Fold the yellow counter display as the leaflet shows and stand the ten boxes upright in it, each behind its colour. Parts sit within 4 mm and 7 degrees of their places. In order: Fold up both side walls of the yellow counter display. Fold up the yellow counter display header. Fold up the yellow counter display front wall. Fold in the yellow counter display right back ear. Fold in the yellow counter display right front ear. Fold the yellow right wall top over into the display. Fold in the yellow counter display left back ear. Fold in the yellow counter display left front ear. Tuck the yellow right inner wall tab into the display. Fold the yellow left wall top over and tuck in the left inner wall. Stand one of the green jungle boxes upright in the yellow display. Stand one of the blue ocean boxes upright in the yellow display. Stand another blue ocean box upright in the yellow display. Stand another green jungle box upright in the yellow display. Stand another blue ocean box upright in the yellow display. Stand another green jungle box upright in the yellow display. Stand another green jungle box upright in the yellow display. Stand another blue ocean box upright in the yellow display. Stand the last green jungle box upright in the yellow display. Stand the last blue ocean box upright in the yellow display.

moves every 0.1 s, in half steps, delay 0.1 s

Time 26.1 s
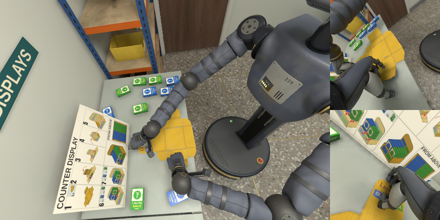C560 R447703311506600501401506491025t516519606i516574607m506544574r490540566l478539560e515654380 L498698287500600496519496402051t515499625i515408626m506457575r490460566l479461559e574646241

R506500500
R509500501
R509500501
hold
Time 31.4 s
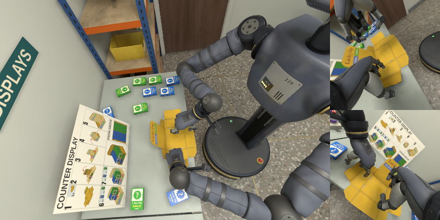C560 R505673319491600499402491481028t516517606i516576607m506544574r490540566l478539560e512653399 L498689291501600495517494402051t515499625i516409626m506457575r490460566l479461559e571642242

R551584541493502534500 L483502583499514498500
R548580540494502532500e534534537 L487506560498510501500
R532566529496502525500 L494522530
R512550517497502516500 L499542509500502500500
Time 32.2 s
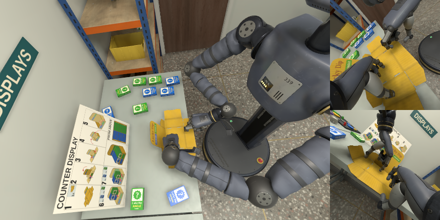C560 R516697330460591493410459485028t516517606i516576607m506544574r490540566l478539560e523664410 L493696309501600493506493400052t515499625i515408626m506457575r490460566l479461559e562645255

L502512499
hold
hold
Li499499499
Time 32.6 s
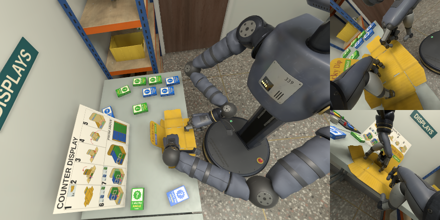C560 R516697330460591494410459485028t516517606i516576607m506544574r490540566l478539560e523664410 L493698309500600495506495400051t515499625i515409626m506457575r490460566l479461559e562645255

R498500501
R496500501 Li499498499
hold
hold
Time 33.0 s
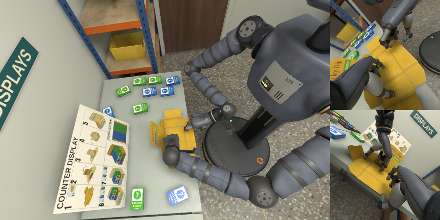C560 R516697330460591494410459485028t516517606i516576607m506544574r490540566l478539560e523664410 L494698309500600495506495400051t515499625i515408625m506457575r490460566l479461559e562645255

Li500498500
hold
R497508499500502500500
R497522497
R497532497498504501500 Li500498501
R495536498
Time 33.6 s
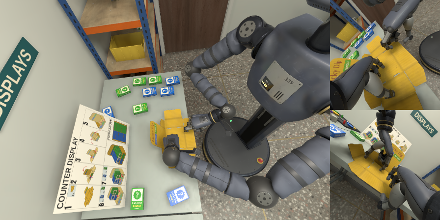C560 R515700330460591494410459486028t516517606i516576607m506544574r490540566l478539560e523665410 L494698309500600495506495400051t515499625i515408625m506457575r490460566l479461559e562645255

R490528497e501502497 Li500497501
R484514497 Li500497500
R480502499
R478500499
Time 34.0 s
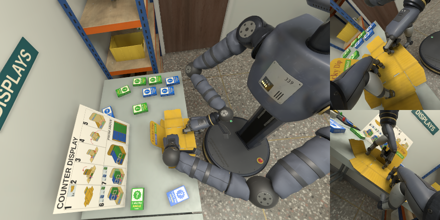C560 R513704329459591494410459487028t516517606i516576607m506544574r490540566l478539560e524665410 L494698309500600495506495400051t515499625i515409626m506457575r490460566l479461559e562645255

R481490500 Li500497499
R483474500
R483460500500502500500 Li500496499
R478456497e480480499
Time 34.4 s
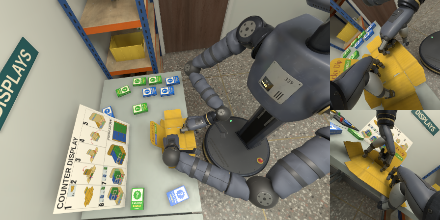C560 R510701329459591494410459487028t516517607i516576607m506544574r490540566l478539560e522664411 L493698309500600495506495400051t515499625i515408626m506457575r490460566l479461559e562645255

R467458497t500501500
R461464497
R456474496
R450486497
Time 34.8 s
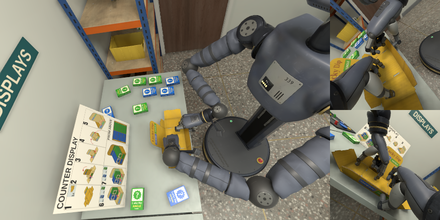C560 R503693328459591494410459488028t516517607i516576607m506544574r490540566l478539560e519660411 L493698309500600495506495400052t515499625i515408625m506457575r490460566l479461559e562645255

R448498497t500501499
R454510497e488484508
R468514499
R483508500 L502510499497500499500
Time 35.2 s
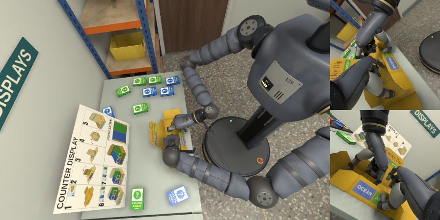C560 R493693328459591494410459488028t516517606i516576607m506544574r490540566l478539560e516656412 L493698309500600495506495400052t515499625i515407625m506457575r490460566l479461559e562645255

Li500498500
hold
R507498502
R520492503 Li501499500
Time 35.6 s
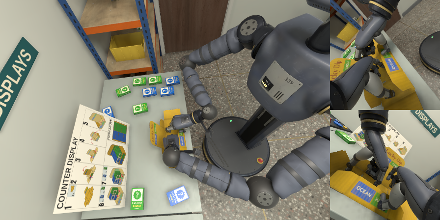C560 R492693328459591494410459488027t516518606i516576607m506544574r490540566l478539560e516656413 L493698309500600495506495400052t515499625i514407625m506457575r490460566l479461559e563645255

R539486503
R556480503
R556476503 Li501499500
R541472502e499502485
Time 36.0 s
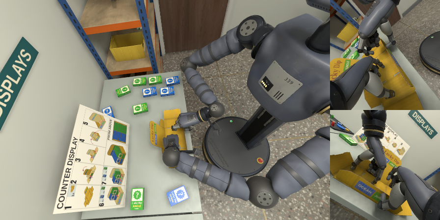C560 R502689329459591494410459488027t516518606i516576607m506544574r490540566l478539560e517658411 L493698309500600496506496400052t515499625i515407625m506457575r490460566l479461559e563645255

R514472510499500496500e492490501 Li501500500
R492472524496502489500
R471482549495504480500
R450490569492508471500
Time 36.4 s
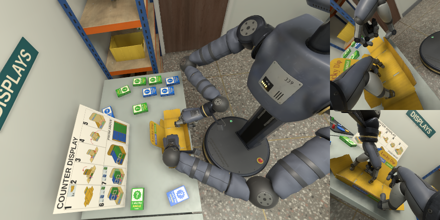C560 R505684331462592493408462489027t516518606i516576607m506544574r490540566l478539560e516657412 L493698309500600496506496400052t515499625i515407625m506457575r490460566l479461559e562645255

R438498582490508465500e509446614
R435502587487508464500e514434618
R445496577487508469500 Li501500500
R464488560489508474500
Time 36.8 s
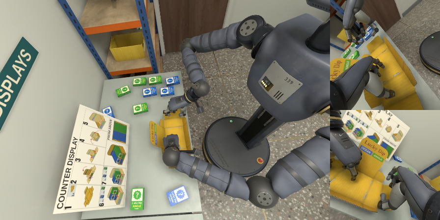C560 R494683347484598488401483496027t516518606i516576607m506544574r490540566l478539560e518646434 L493698309500600495506495400052t515499625i515407625m506457575r490460566l479461559e563645255

R481486536492504484500
R493492515497502492500 Li501500501
hold
hold
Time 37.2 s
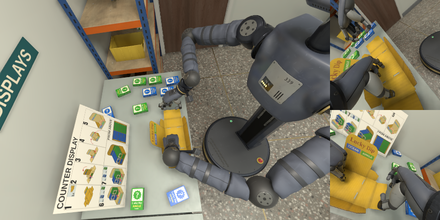C560 R489681356496598482400496501027t516518606i516576607m506544574r490540566l478539560e521639445 L493698309500600495506495400052t515499625i515407625m506457575r490460566l479461559e562645255

L502510499
Li501501500
hold
Rt504501502i500503502m500500501
Rt526515504i500519507m499499515r500499505l501500501
Rt546535497i502540506m498529545r498509535l500500514
